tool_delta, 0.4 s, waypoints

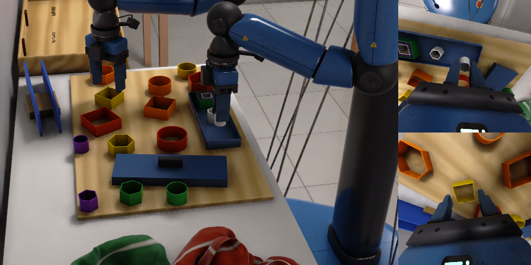R -211 755 1429, 0 100 0, 85 0 -52, 61. L 61 741 1267, 0 100 0, 18 0 -98, 25. Base. Camera 1550, 1 53 85, 100 -2 0

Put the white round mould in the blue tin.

R500500501499500500500 L501502504500500499498 B500501500
